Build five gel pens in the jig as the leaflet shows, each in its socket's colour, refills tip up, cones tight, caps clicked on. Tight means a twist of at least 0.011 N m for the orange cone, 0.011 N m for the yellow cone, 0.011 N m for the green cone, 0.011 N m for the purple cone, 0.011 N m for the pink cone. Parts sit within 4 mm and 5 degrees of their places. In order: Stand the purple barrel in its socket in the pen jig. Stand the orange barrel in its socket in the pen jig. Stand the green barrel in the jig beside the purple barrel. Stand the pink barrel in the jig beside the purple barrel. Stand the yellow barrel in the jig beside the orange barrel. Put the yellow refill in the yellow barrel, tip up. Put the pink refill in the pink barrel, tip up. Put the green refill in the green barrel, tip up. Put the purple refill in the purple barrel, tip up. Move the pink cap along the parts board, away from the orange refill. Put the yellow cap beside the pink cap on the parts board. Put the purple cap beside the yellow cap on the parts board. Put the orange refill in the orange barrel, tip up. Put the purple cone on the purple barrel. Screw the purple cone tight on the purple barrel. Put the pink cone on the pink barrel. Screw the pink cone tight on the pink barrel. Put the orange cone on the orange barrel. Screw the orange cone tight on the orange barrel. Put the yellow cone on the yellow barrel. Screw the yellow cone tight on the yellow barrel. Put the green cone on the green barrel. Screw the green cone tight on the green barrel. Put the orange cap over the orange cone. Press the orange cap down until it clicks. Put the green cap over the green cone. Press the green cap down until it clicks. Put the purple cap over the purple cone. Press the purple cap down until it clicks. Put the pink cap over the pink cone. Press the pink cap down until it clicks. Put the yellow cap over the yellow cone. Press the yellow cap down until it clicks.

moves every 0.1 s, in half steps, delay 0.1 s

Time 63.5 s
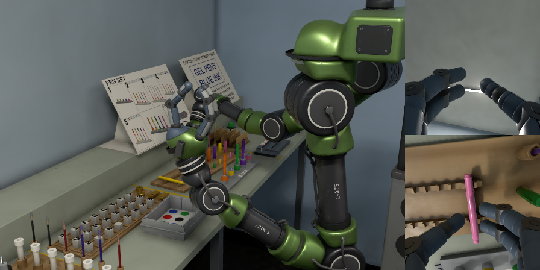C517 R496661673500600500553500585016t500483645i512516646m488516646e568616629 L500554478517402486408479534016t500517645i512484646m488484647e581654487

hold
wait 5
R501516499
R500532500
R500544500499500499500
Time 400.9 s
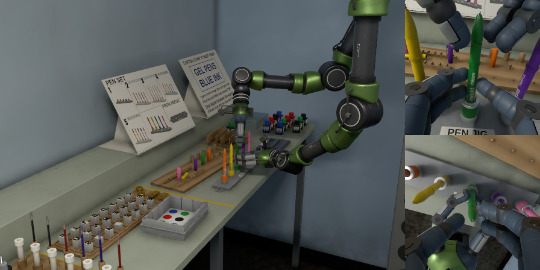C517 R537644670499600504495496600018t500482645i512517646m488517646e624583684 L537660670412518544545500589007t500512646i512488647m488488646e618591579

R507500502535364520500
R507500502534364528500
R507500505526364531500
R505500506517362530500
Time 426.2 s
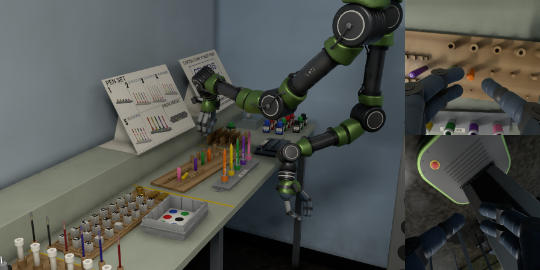C517 R595707642547587484577468556017t500482645i512516647m488516647e661624683 L507646703491600500553505584020t500519646i512482647m488482647e566596629

L506540495
L503520497
hold
hold
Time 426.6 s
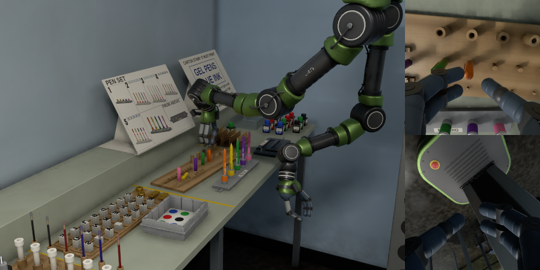C517 R595707643547587484577469556017t500482645i512516647m488516647e661624683 L509655701500600500554500584020t500519646i512482647m488482647e564596629

hold
hold
L501514499
L501530499
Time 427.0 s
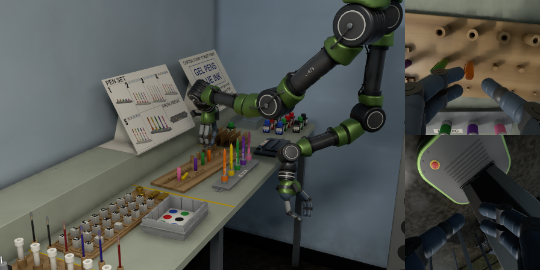C517 R595707642547587484577468556017t500482645i512516647m488516647e661624683 L509655701500600500554500584020t500519646i512482647m488482647e564596629

L502540496
L502538496
L502526496
L501512499
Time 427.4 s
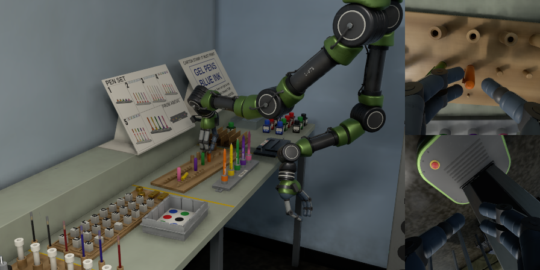C517 R595707643547587484577468556017t500482645i512516647m488516647e661624683 L509661701500600500554500584020t500519646i512482647m488482647e564595629

hold
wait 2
Lt500494500i500506500m500505500
hold
Li500506500m500505500
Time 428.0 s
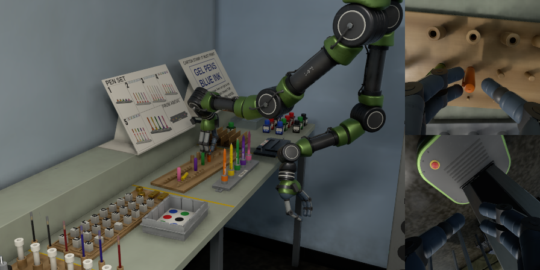C517 R595707643547587484577469556017t500482645i512516647m488516647e661624683 L509663701500600500554500584020t500519646i512482647m488482647e564595629

Lt500494500i500507500m500505500
Lt500494500i500506500m500505500
Lt500494500i500506500m500505500
Lt500499500i500502499m500503500
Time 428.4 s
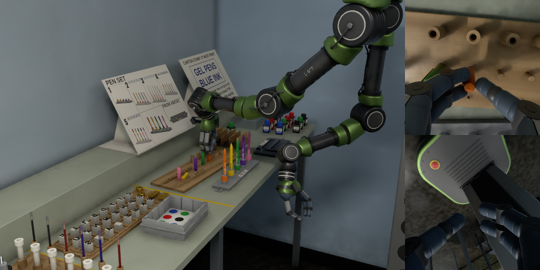C517 R595707643547587484577468556017t500482645i512516647m488516647e661624683 L509663701500600500554500584005t500511646i512490647m488488647e564595629

Lt500497498i500504498m500503499
hold
Lt500496498
L503488497m500502499
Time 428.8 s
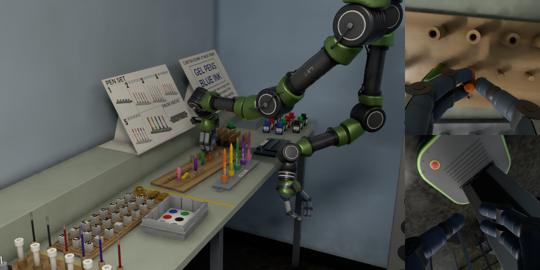C517 R595707642547587484577468556017t500482645i512516647m488516647e661624683 L509663701500600500554500584004t500511646i512491647m488489647e564595629

L503472497501498501500
L505454482505494506500
L512444457509488513500
L520436427512480516500
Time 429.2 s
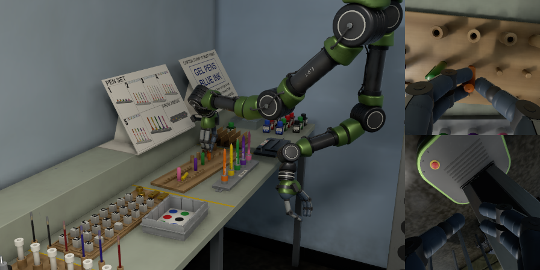C517 R595707643547586484577468556017t500482645i512516647m488516647e661624683 L509659700499600501553500585003t500511646i512491647m488489647e565597627

L530430397508468512500
L532424375501458504500
L534420363496448496500
L533420361493442490500
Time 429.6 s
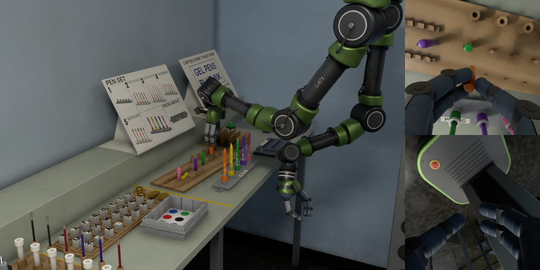C517 R595707642547587484577469556017t500482645i512516647m488516647e661624683 L512648686491599505539498592003t500511646i512491647m488489647e577611614

L534420360492436486500
L533420361494436484500
L533422367496438487500
L529434381499444493500
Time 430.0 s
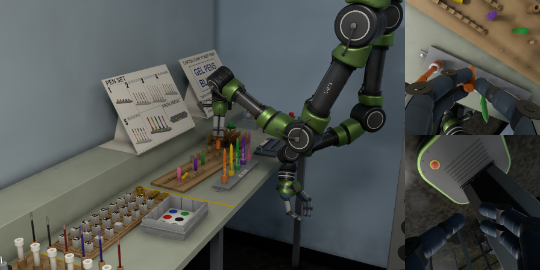C517 R595707642547586484577468556017t500482645i512516647m488516647e661624683 L518634662497600500505500600003t500511646i512491647m488489647e584617603

L524462410500458497500
L517488441499474499500
L508502471499488499500
hold
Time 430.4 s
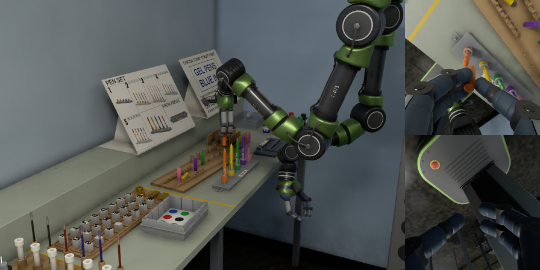C517 R595707642547586484577468556017t500482645i512516647m488516647e661624683 L522627647499600501480499598003t500511646i512491647m488489647e590620596

hold
L501500499
hold
hold
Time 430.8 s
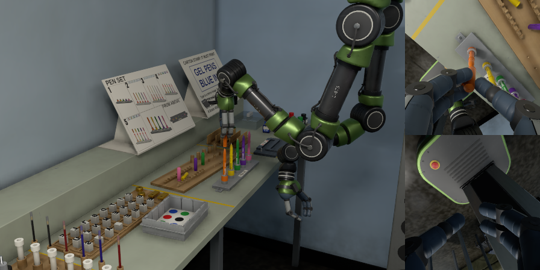C517 R595707642547586484577468556017t500482645i512516647m488516647e661624683 L522627644500600500477500597003t500511646i512491647m488489647e590620596

L501510501497498500500i500502499m500503498
L500524503493498498500
L500542503
L500552503
L503554500
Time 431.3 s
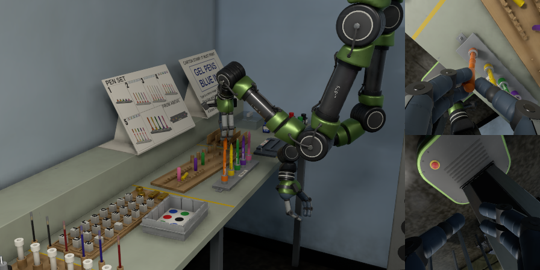C517 R595707642547587484577468556017t500482645i512516647m488516647e661624683 L522630644501600498476502597003t500511646i512491647m488489646e591620596

L503546500
L503532500
hold
hold
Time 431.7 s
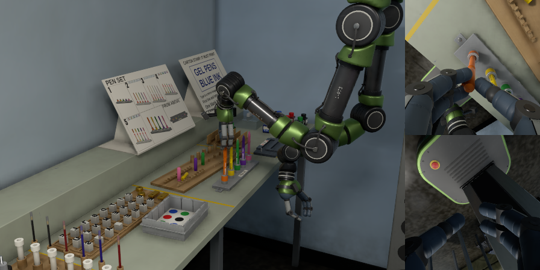C517 R595707642547587484577468556017t500482645i512516647m488516647e661624683 L522639645501600497476503597003t500511646i512491647m488489646e594621594

hold
hold
Lt500497499m500502499
L503496497t500499500i500501500m500501500
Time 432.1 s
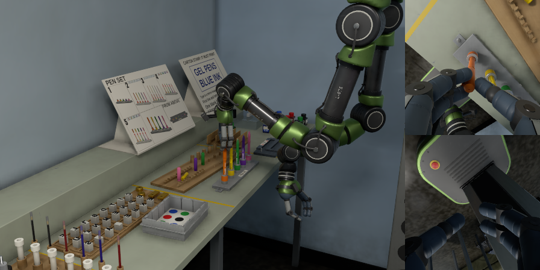C517 R595707642547586484577468556017t500482645i512516647m488516647e661624683 L522639645501600497476503597003t500511646i512491647m488489646e594621594

Lt500501500i500499500m500499500
L501502499t500502500i500498500m500498500
L503518497501502501500t500503500i500497500m500497500
L505540493504502502500t500504500i500496500m500496500
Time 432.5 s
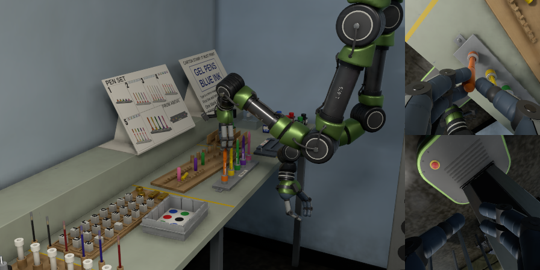C517 R595707642547587484577468556017t500482645i512516647m488516647e661624683 L522639644501600497476503597006t500512646i512490647m488488646e594621594

L506566492506502503500t500509500i500490500m500491500
L503584494m500494500
L503590497
L501586499
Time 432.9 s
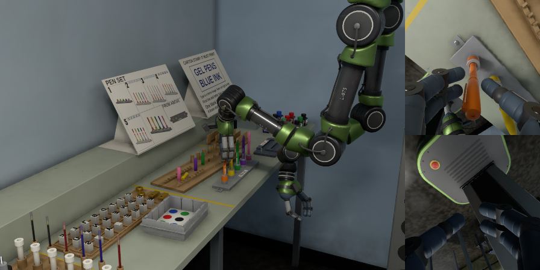C517 R595707642547587484577468556017t500482645i512516647m488516647e661624683 L522651644500600499477501597022t500520646i512482647m488481646e599622591

L503570500m500499500
L503552500
L503536500
L503530497500500500500
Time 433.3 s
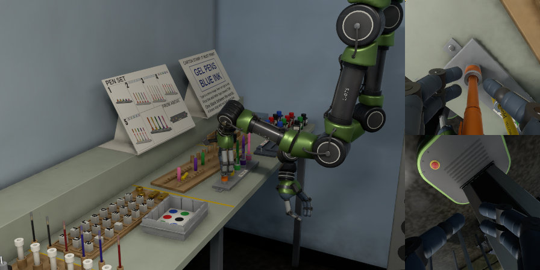C517 R595707642547587484577468556017t500482645i512516647m488516647e661624683 L522662644499600500477500597024t500521646i512480647m488480646e602623590

L504530496
hold
hold
hold
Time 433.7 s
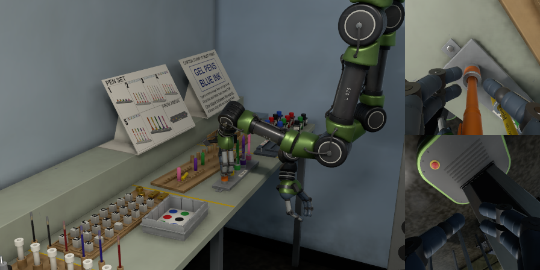C517 R596707642547587484577469556017t500482645i512516647m488516647e661623683 L522662644498600500477499597025t500521646i512480647m488480646e602622590

L504502496
L504472496
L504430499
L501390501
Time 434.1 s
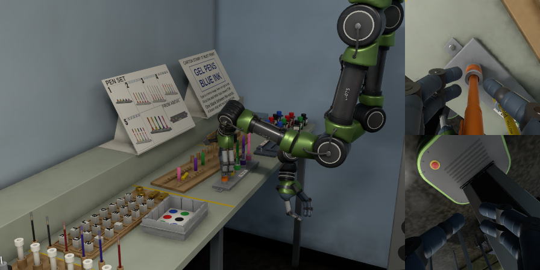C517 R595707642547587484577468556017t500482645i512516647m488516647e661624683 L522660643500600500477500597025t500521646i512480647m488480646e602623590

L503366500
L503368506500504500500
L487410542499520501500
L468462586496542504500
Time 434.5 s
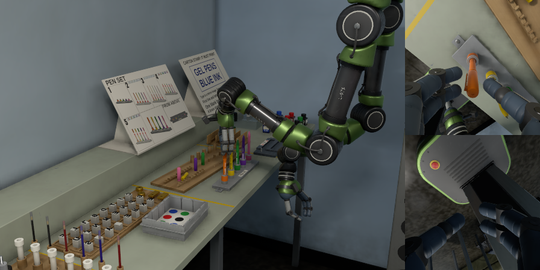C517 R595707642547587484577468556017t500482645i512516647m488516647e661624683 L522640644499600500478500598025t500521646i512480647m488480646e597622592

L454512621495562507500
L447538638500574511500
L430556648506578516500m500519498
L490506504499500499500t500503500i500497500m500535499
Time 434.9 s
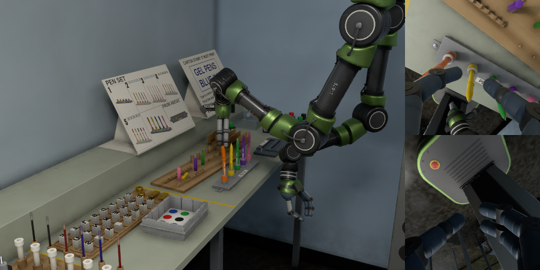C517 R597706642547587484577469556017t500482645i512516647m488516647e661623683 L521638661499600495508505600047t500521646i512480647m488436646e585617602

L478502482501492499500t500509500i500491500m500556500 B501500500
Lm500568499
Lm500518497
L516492494503510500500m500496501
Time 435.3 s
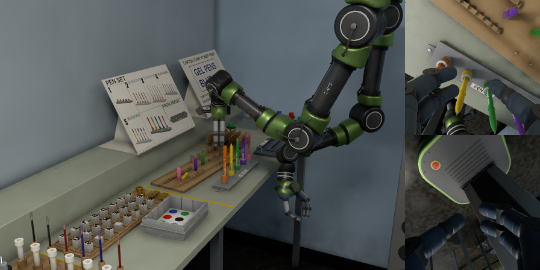C517 R593707643548586483577468556017t500482645i512516647m488516647e660624682 L516641662500600494504506600035t500529646i512472647m488482644e584616604

L524488494m500488503
Lm500490502
hold
Lt500498499i500502499m500501500
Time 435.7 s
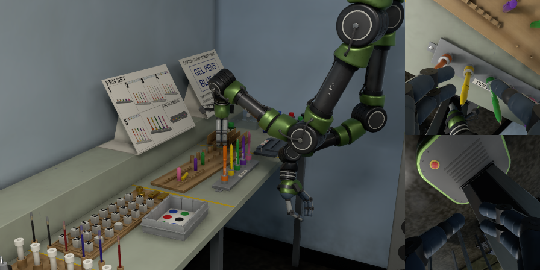C517 R597707642547587484577469556017t500482645i512516647m488516647e661624683 L520639661499600495507505600042t500530646i512471647m488473646e585617603

L487500515501508499500t500490500i500511500m500505500
L483492532501520499500t500492500i500508500m500507500
L478484561504534499500t500497499i500503499m500502499
L466482588507546499500t500497500i500504500m500503500
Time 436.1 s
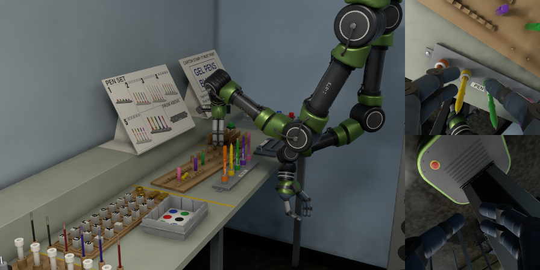C517 R595707642548586484577468556017t500482645i512516647m488516647e661624683 L517640663500600495511505599030t500524646i512477647m488476647e583616604

L457492613511554498500i500502500m500501500
L448506627513558499500t500496500i500504500m500502500
L457534613510552499500t500497500m500503500
L471564581504540502500t500498499i500502499m500502500
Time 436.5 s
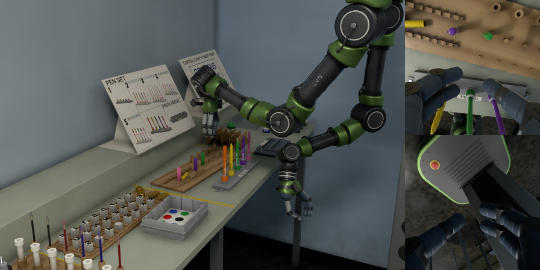C517 R596707642547587484577468556017t500482645i512516647m488516647e661624683 L509639683501600500543499590024t500521645i512481647m488478646e571607615

L488580543500526503500t500498499i500502499
L498574515t500499500i500501500
L501552504t500498500i500501500m500501500
Li500501500
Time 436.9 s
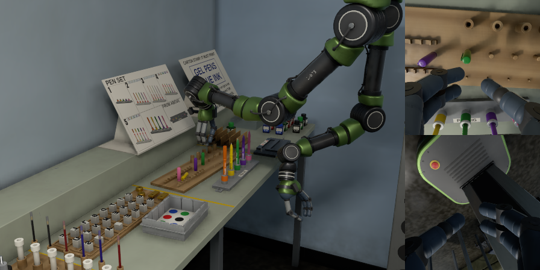C517 R596707642547587484577469556017t500482645i512516647m488516647e661624683 L507651691500600500556499583020t500519645i512482646m488480646e565600622

L501510499
L501502499t500501500i500499500m500502500
hold
Lt500502501
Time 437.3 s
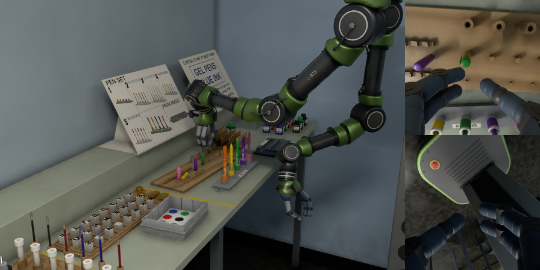C517 R595707642547586484577468556017t500482645i512516647m488516647e661624683 L507653691500600501556499583019t500518645i512482646m488482646e565600622

L500498500
L490498501500498500500
L480500502499496501500
L477506502
L483510502500496500500
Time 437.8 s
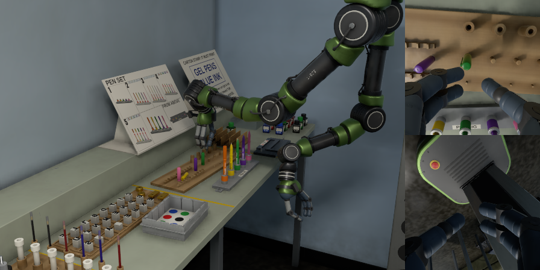C517 R596707642547587484577469556017t500482645i512516647m488516647e661624683 L505653691500600501555500583020t500519646i512482646m488482646e564599623

L490508501
hold
hold
hold
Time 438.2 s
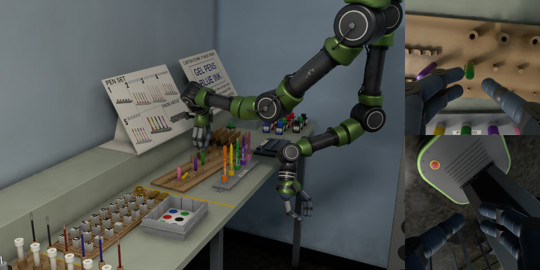C517 R595707642547587484577468556017t500482645i512516647m488516647e661624683 L502655691500600500554500584020t500519646i512482646m488482646e562597624

L501516499
L501532499
L501542499499500501500
L501540499
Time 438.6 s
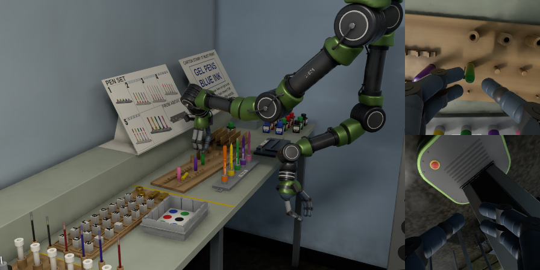C517 R596707642547587484577468556017t500482645i512516647m488516647e661624683 L502658691500600500554500584020t500519646i512482646m488482646e562597624

L501526499
hold
hold
hold
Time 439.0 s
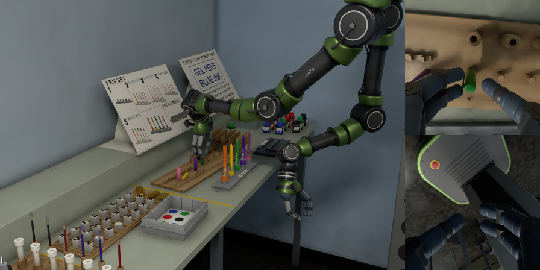C517 R596707642547587484577468556017t500482645i512516647m488516647e661624683 L502663691499600500554500584020t500519646i512482646m488482646e562596624

Lt500495499i500503500m500503500
Lt500494499i500504500m500504500
Lt500494500
Lt500496500i500504500m500504500
Lt500496500i500504500m500504500
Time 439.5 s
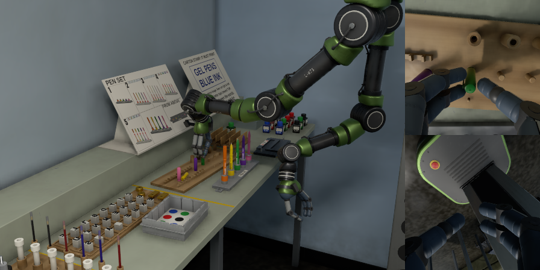C517 R596707642547587484577468556017t500482645i512516647m488516647e661624683 L502663691499600500554500584011t500514645i512485646m488486646e562596624

L504498499t500495500i500504500m500504500
Li500504500m500504500
Lt500501500i500504500m500499500
Li500504500
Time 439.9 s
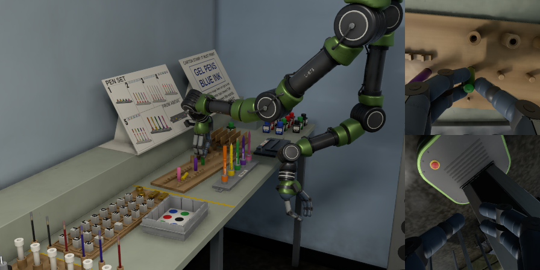C517 R596707642547587484577468556017t500482645i512516647m488516647e661624683 L503663691499600500554500584005t500510646i512489646m488488647e562597624

L501500499i500504501
Li500505500
Lt500498500i500500499m500501500
Lt500496499i500501499m500503499
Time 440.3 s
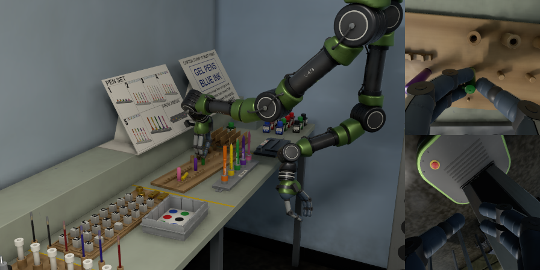C517 R596707642547587484577468556017t500482645i512516647m488516647e661624683 L503663691499600500554500584005t500512645i512493647m488487647e562597624

hold
L503494500
L504478499i500502499
L507460496503498503500
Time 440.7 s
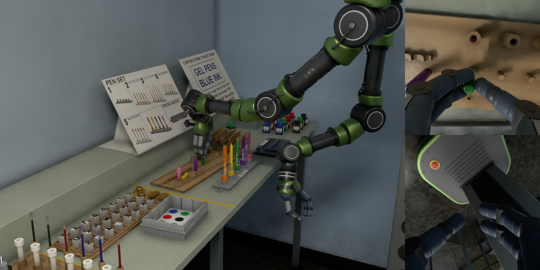C517 R596707642547587484577468556017t500482645i512516647m488516647e661624683 L503663691499600500554500584003t500511645i512493646m488488646e562597624

L525440486504490510500
L545428472505480517500
L570412458499462514500
L592398446494444505500
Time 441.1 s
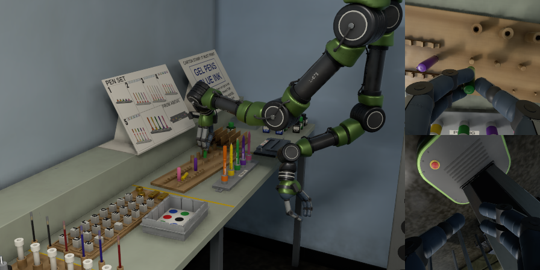C517 R595707642548586484577468556017t500482645i512516647m488516647e661624683 L506653689493600502548502588003t500511645i512493646m488488646e568603620

L602388439493428495500
L606386435492416488500
L605388437499416487500
L599396439506422489500
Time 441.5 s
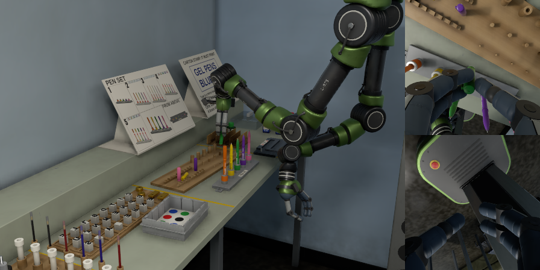C517 R596707642547586484577468556017t500482645i512516647m488516647e661624683 L523635679495600496509505600003t500511645i512493646m488488646e582613612

L579436452509442492500
L551486470507466496500
L526516484503484497500
L510518493
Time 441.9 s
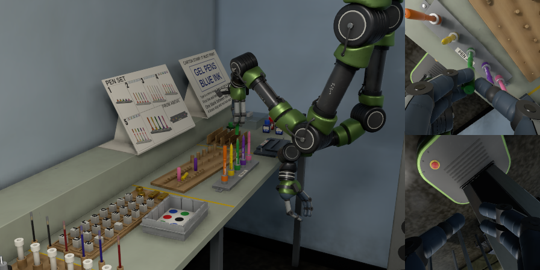C517 R596707642547587484577468556017t500482645i512516647m488516647e661624683 L535625671500600500478500597003t500511645i512493646m488488646e590618606

hold
hold
hold
L499514501496500498500
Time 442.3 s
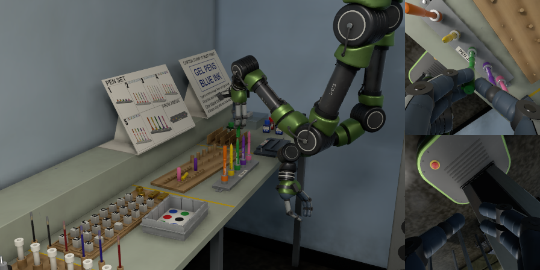C517 R595707642547586484577468556017t500482645i512516647m488516647e661624683 L535627671500600500476500597003t500511645i512493646m488488646e592619605

L497530503493500498500
L496548504
L500554503496502498500
L501554501
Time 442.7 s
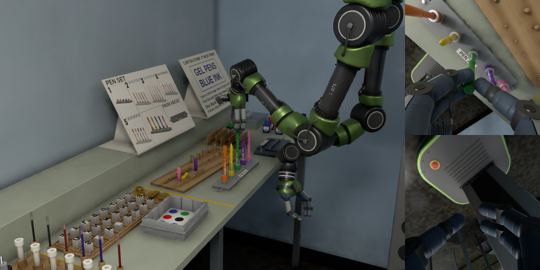C517 R596707642547587484577468556017t500482645i512516647m488516647e661624683 L534632671501600497476503597003t500511645i512493646m488488646e592619605

L503544500
L501528499
hold
hold
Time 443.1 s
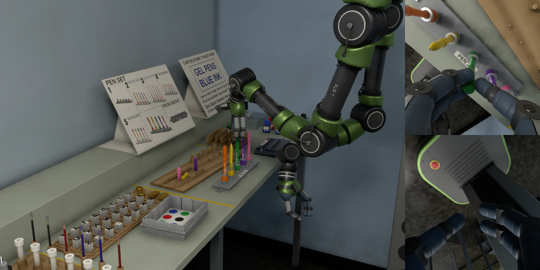C517 R596707642547587484577468556017t500482645i512516647m488516647e661624683 L534640671502600496477504597003t500511645i512493646m488488646e594619603

hold
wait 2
L503498500t500499500i500501500m500501500
L503496500t500499500i500501500m500501500
Lt500502500i500498500m500498500
